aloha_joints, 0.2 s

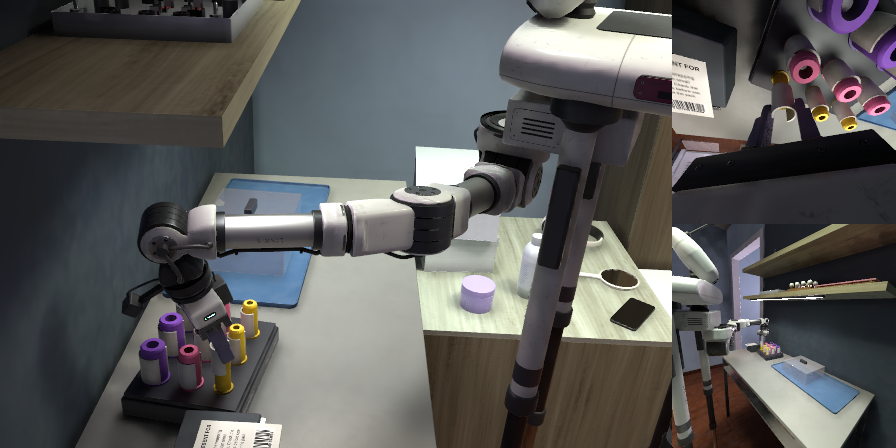R joints -89 99 95 53 74 108 157, 512 541 905, -16 -26 -95, 85 -53 0, 31. Torso joints 571. Base. Camera -20 1201 1555, 41 -79 -46, -88 -47 3
[-1.559, 1.723, 1.653, 0.926, 1.285, 1.883, 2.743, 0.28, 0.571, 0.000, 0.000, 0.000]

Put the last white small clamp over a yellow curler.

[-1.565, 1.683, 1.670, 0.943, 1.306, 1.841, 2.739, 0.21, 0.571, 0.000, 0.000, 0.000]
